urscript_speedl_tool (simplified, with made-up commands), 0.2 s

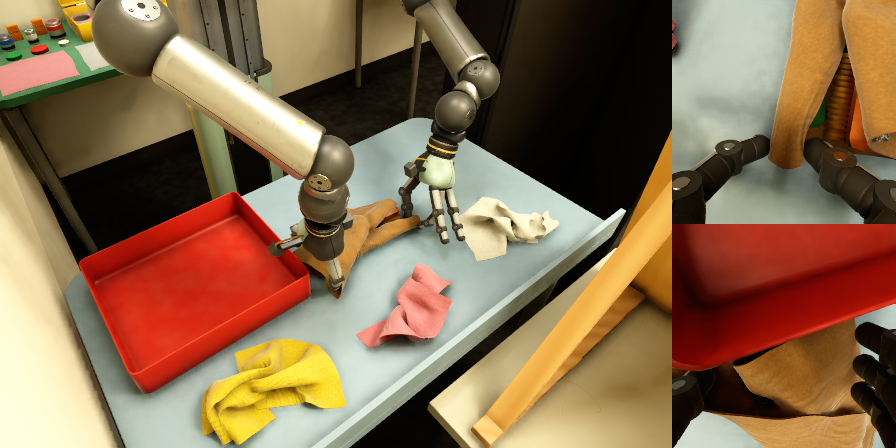R -41 679 585, -7 95 29, -46 -29 84, 95, tips 0 -58 145, 23 55 147, 0 55 147, -23 55 147. L 159 688 706, -27 90 -34, -61 11 78, 21, tips 0 22 144, 23 -97 134, 0 -17 145, -23 -102 130. Base. Camera 714, -1 70 71, 100 2 0

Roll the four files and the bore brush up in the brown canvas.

right: speedl(in_tool([0.000, 0.000, 0.000, 0.00, 0.00, 0.00]), a=5)
right: rq_move(53)
right: set_thumb([0.000, 0.000, 0.000])
right: set_index([0.000, 0.000, 0.000])
right: set_middle([0.000, 0.000, 0.000])
right: set_ring([0.000, 0.000, 0.000])
left: speedl(in_tool([0.007, -0.002, 0.005, -0.04, 0.01, 0.03]), a=5)
left: rq_move(219)
left: set_thumb([0.000, -0.006, 0.002])
left: set_index([0.000, 0.000, 0.000])
left: set_middle([0.000, 0.010, 0.001])
left: set_ring([0.000, 0.000, 0.000])
set_base([0.000, 0.000, 0.00])
